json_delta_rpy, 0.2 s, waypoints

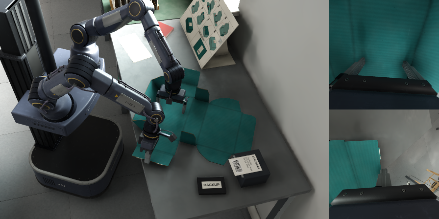R 530 -291 792, 0 -35 -94, -2 -94 35, 0. L 545 24 765, 0 0 -100, -100 1 0, 110. Base. Camera 747 -1005 2037, -14 62 -78, 96 27 4

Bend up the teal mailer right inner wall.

{"right": {"position": {"x": 0.6, "y": 18.6, "z": 18.7}, "rotation": {"roll": 5.3, "pitch": 0.0, "yaw": 0.3}, "grip": 0.01}, "left": {"position": {"x": -0.1, "y": -1.2, "z": -11.7}, "rotation": {"roll": -0.2, "pitch": 0.0, "yaw": 0.0}}, "base": {"forward": -0.2, "left": 0.0, "turn_left": 0.0}}
